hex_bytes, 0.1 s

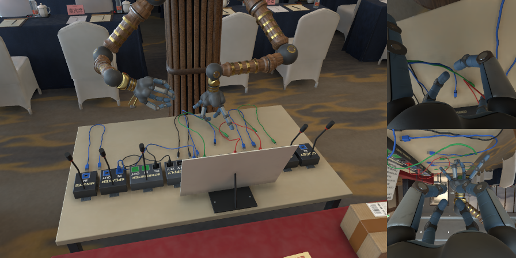R -116 739 1242, 86 48 16, 20 -62 76, 38, tips 0 -29 179, 29 0 179, 0 28 179, -28 0 179. L 103 922 1334, 0 100 -1, 74 1 67, 21, tips 0 21 163, 140 0 163, 0 -20 163, -145 0 158. Base. Camera 965, 0 60 80, 100 0 0

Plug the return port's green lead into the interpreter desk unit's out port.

800800800800800800CE480080080080080080080080080080080080073A81075E8037FD7CBE0C8008008007E7800811800800800800800800800800800
